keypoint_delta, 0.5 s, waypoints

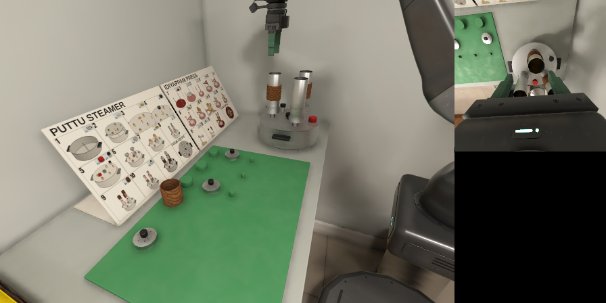R 173 108 928, 0 100 0, 40 0 92, 74. Base. Camera 468, -2 50 86, 100 4 0

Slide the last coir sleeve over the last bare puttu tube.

R433521420499499499499499499 B500500500
